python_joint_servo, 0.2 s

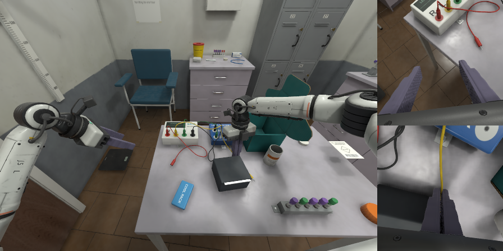R joints 89 47 -111 76 -80 79 26, 476 -338 30, -21 0 -98, 2 -100 0, 2. L joints 44 24 -24 95 -124 92 -20, 576 120 163, 34 -48 -81, -82 -57 0, 70. Torso joints 380. Base. Camera 152 -22 558, 74 -20 -65, -26 -96 0
right.servo_j([1.551, 0.816, -1.942, 1.331, -1.389, 1.382, 0.455])
right.gripper.move(0.002)
left.servo_j([0.768, 0.412, -0.413, 1.666, -2.159, 1.607, -0.355])
left.gripper.move(0.070)
torso.move(0.380)
base.move(0.000, 0.000, 0.000)

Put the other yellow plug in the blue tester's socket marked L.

right.servo_j([1.605, 0.882, -1.931, 1.367, -1.384, 1.442, 0.427])
right.gripper.move(0.000)
